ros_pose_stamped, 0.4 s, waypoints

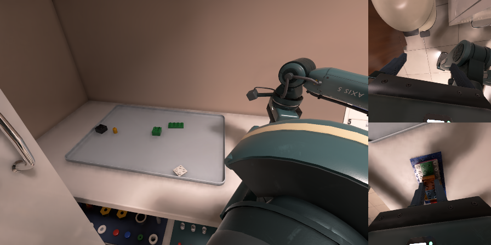R 138 -542 862, 1 0 -100, 47 -88 0, 25. L 133 284 527, 0 13 -99, 13 -98 -13, 110. Base. Head -50 36. Camera 85 -64 1210, 52 -62 -58, -77 -64 0
right_pose: {position: {x: 0.1378, y: -0.5418, z: 0.8622}, orientation: {x: -0.970, y: -0.241, z: -0.003, w: 0.001}}
right_gripper: {position: 0.0245}
left_pose: {position: {x: 0.1330, y: 0.2836, z: 0.5265}, orientation: {x: -0.996, y: -0.066, z: -0.002, w: 0.064}}
left_gripper: {position: 0.1100}
base: {forward: 0.0000, left: 0.0000, turn_left: 0.000}
head: {pan: -0.872, tilt: 0.623}

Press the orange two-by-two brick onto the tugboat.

right_pose: {position: {x: 0.1372, y: -0.5412, z: 0.8622}, orientation: {x: -0.969, y: -0.246, z: -0.001, w: 0.005}}
right_gripper: {position: 0.0398}
left_pose: {position: {x: 0.1332, y: 0.2828, z: 0.5282}, orientation: {x: -0.996, y: -0.066, z: -0.002, w: 0.065}}
head: {pan: -0.870, tilt: 0.624}
